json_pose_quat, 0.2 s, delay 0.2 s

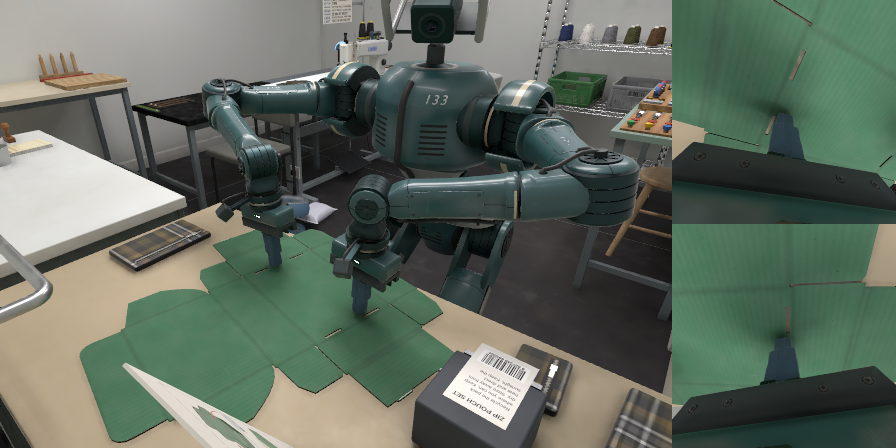R 437 -105 20, -1 9 -100, -1 -100 -9, 0. L 444 120 20, 0 -9 -100, -1 -100 9, 0. Base. Camera 930 487 501, -67 -58 -47, -65 76 -1
{"right": {"position": [0.437, -0.105, 0.020], "rotation": [0.046, -0.999, 0.005, 0.006], "gripper": 0.000}, "left": {"position": [0.444, 0.120, 0.020], "rotation": [0.044, 0.999, -0.006, 0.000], "gripper": 0.000}, "base": [0.000, 0.000, 0.000]}

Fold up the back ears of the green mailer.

{"right": {"position": [0.417, -0.152, 0.034], "rotation": [0.046, -0.996, 0.070, 0.002]}, "left": {"position": [0.473, 0.171, 0.034], "rotation": [0.045, 0.996, -0.073, -0.002]}}
